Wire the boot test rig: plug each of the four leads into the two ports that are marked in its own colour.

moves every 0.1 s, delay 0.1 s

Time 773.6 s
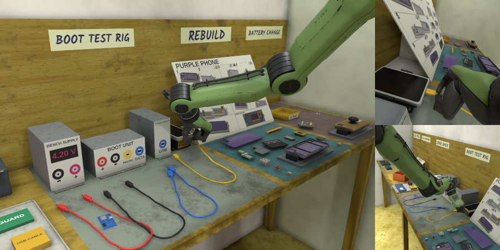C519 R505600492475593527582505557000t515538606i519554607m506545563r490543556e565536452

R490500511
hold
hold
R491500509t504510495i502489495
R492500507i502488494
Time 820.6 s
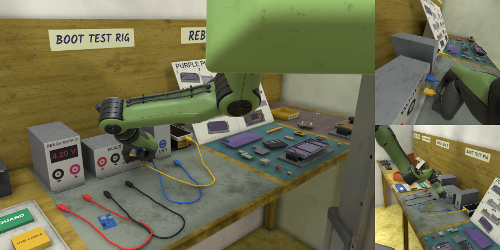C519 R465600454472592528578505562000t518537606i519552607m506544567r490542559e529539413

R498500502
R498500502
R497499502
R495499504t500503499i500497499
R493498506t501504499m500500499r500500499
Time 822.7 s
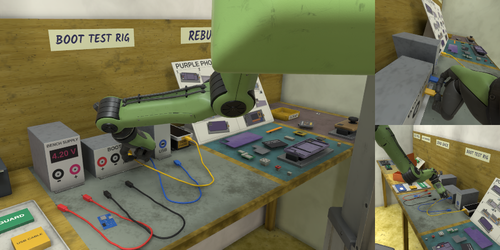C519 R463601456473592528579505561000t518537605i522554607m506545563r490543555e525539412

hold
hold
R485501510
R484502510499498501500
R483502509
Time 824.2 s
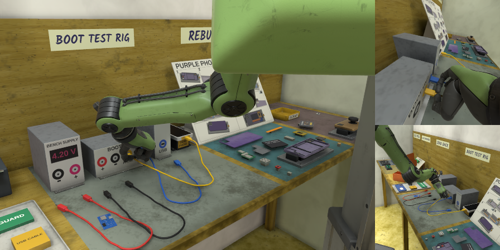C519 R463600456472592528579506561000t517537605i521554607m506545563r490543555e526539413

R493503503t501508497i499491496m500499502r500499502
R493502503t501501499i499499499m500498507r500497506
R496502501t501496500i499506500m500500508r500499507
R498502499t501495501i499507500m500500506r500500507
Rt501494502i499507501m500500502r500499506
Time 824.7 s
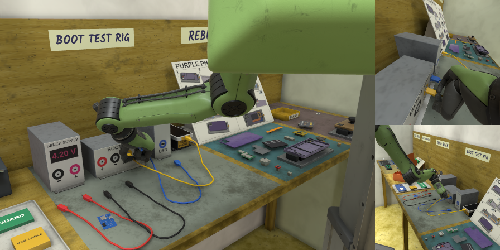C519 R462601456471592528578506562000t517538605i519555607m507544568r490541560e526539413

R500501500t500497501i498505501m500499504
R501500500t500499500i499502500r500499502
Ri500501501m500500502
R502500500t500503500i500497501m500500501
R503499500500500499500t501505498i501496499m500500499r500500499
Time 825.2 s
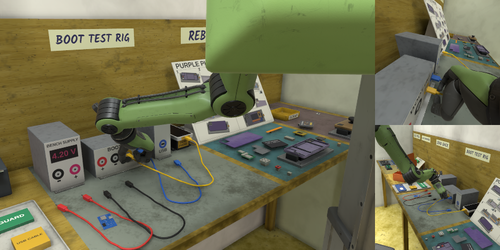C519 R462601455471592528578506562004t518533606i518561607m507543574r490540566e526539413

R503498500t501513494i502489494m500500497r500500497
R500498501t502520488i503483488
R496498503t502516490i503486491m500500497r500500497
R494499505t502512493i502490494m500500497r500500497
R493499506t502509495i501491496m500500497
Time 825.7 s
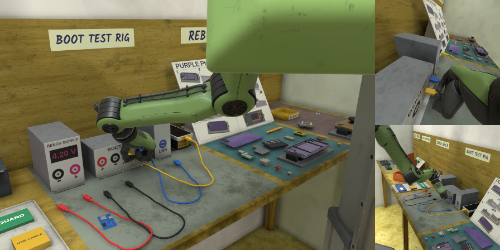C519 R463601456472592528578505562000t517539604i520556606m507543571r490540563e526539413

Rt502507497i501493497m500500497r500500497
Rt503506498
R499501502t503503499i501496498m499500500r500501500
R502502499t502498501i500501500m500501503r500500504
R502502498500500500500t502494502i499505501m500500505r500500506
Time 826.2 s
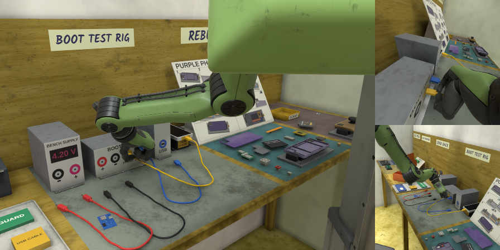C519 R463600456472592528578505562000t516539605i519556607m506543567r490541560e527539413

Rt501494502m500501504
Rm500500502
R500500499m500500502r500500501
Rt500501500
R500501499m500500502
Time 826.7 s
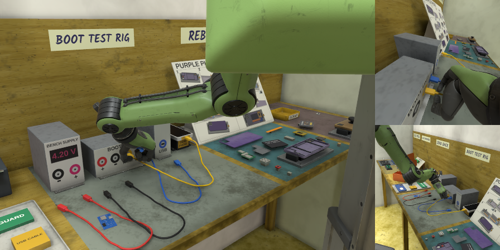C519 R463601456472592528578505562003t517534607i518560608m507544573r490540566e527539413

R499501498t500504500i500496501
R499501498t500504500i501495500
R499501499500500501500i501495500
Rt500502500i501494499
R500500500500500500500t500502500i500499500
Rt500499499i500498499
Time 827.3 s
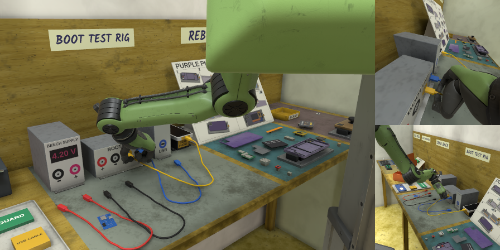C519 R463601455471592528578506562000t518537607i519555609m507544574r490540566e527539413

Rt501504497i501494497m500500498r500500498
Rt501507495i502491495m500500497r500500497
Rm500500497
Ri501492496m500500497r500500497
Rm500500497r500500497
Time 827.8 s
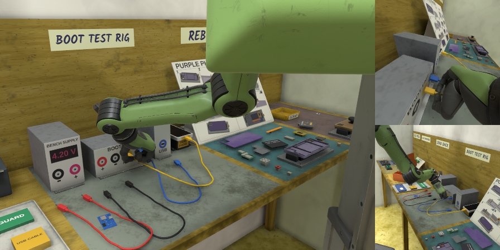C519 R463601455471592528578506562000t518538606i520553608m507544571r490540563e527539413

Rm500500497
Rm500500497r500500497
Rm500500497
R498500501m500500497r500501497
R497500503
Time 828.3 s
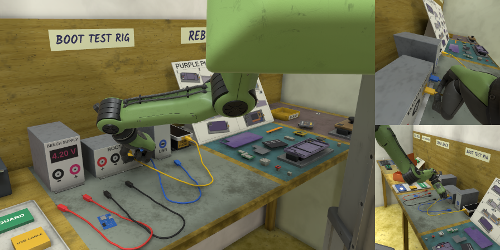C519 R463601455471592528578506562000t518537606i519552608m507544567r490540559e527539413

R495499504t501508497m500500497r500501498
R494499505
R493500506
R492500507m500501499r500501499
R490500508
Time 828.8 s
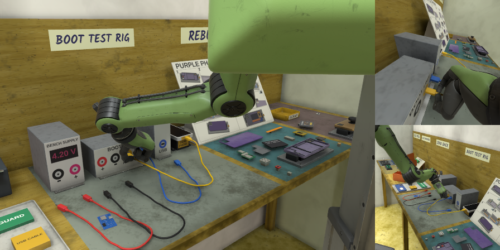C519 R462601456472592528579506561000t516538606i519553608m507544563r490542557e525539412

R489500509
hold
hold
R491500508t503509496i502491495r500501500
R493500506t503510495i502490494
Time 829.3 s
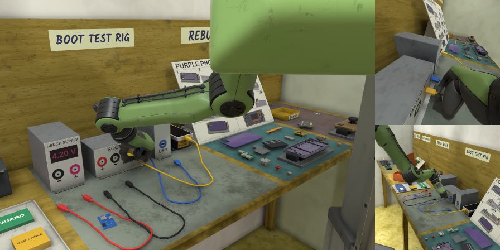C519 R462601456472592528579506561000t516538606i519553608m507545562r490542556e525540412

R495500504i502489494
R497500503
Rt502507497i501493496m500499503r500499502
Rt502502499i500500498m500498507r500497506
R496500502t501499501i499505500m500499507r500499507
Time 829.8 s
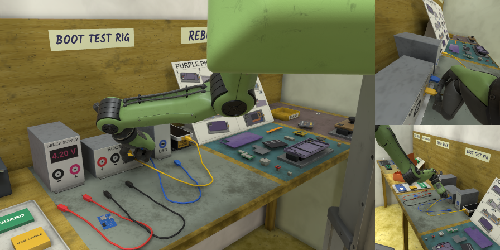C519 R463601456472592528578506562000t516538606i520553608m507545563r490543556e526539413

Rt501498501i499505500r500499506
Rt501498501i499504501m500499504r500499505
Rt502495501i499507501m500499504
R500500500t502494501i499507501
R502500499t502494501
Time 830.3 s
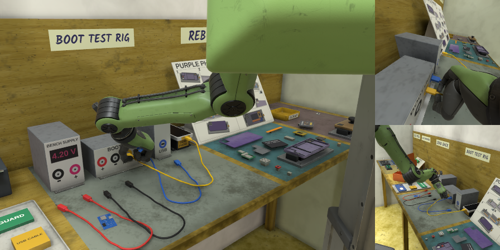C519 R462601456471592528578506562000t516536606i518558607m507542572r490540565e526539413

R503501498t501497500m499501501
Rt499500500
Rt499502500m500501501
Ri499501501
R500499500500500500500t500499500i499503501
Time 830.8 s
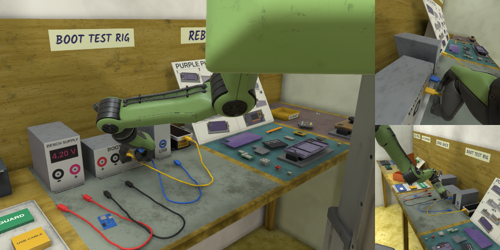C519 R463601455472592528578505562005t517533607i518562607m506543574r490540566e527539413

R500492498501500500500i499504501
R501484496502500500500
R507480494503500499500i500501500
R516483493503502497500i500499500
R523492495503504496500i500498499
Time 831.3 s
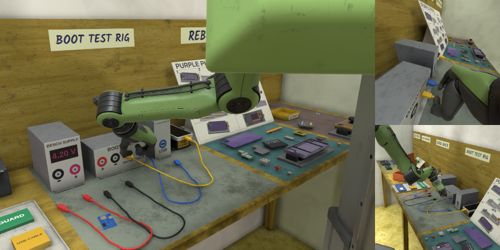C519 R466594454474591532579502561008t518531607i517565608m507544574r490540566e530537415

R526500497502505495500
R523504499502505496500
R517504499
R510503499501502499500
hold
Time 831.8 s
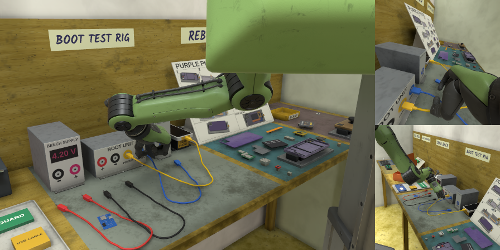C519 R476595453480591536583496556008t518531607i518564608m507544574r490540566e535536415

R500500500
hold
B499500499
B495500489
B488500472
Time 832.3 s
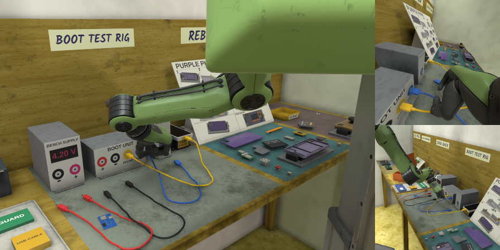C519 R477595453481591536583495556008t518531607i518564608m507544574r490540566e535536415

R502500500 B483501457
R504500500500500500500 B482501453
B487501465
hold
R495500499
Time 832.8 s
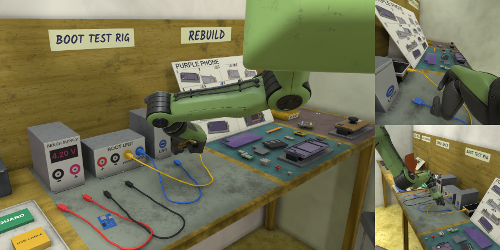C519 R503595459485591538589496545008t518531607i518564608m507544574r490540566e555536414

R495500500
hold
hold
hold
hold
